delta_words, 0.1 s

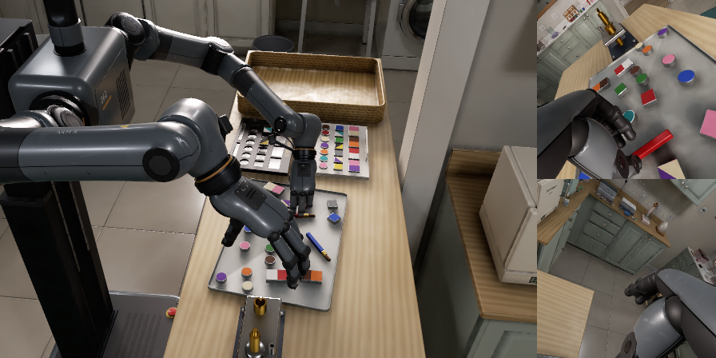R 6 583 541, 0 100 0, 91 0 -41, 96, tips 17 -13 122, 29 106 123, 6 107 125, -18 107 121. L 97 990 1090, 0 100 1, 0 -1 100, 19, tips 17 -29 123, 25 -64 125, 6 -65 125, -13 -40 67. Base. Camera 1033, 1 63 77, 100 -2 0

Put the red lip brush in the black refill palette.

R right 0t500500500 L right 1 down 18 near 1 tipaway 0 close 6t500495499i500504499m500503499r500500498 B500500500
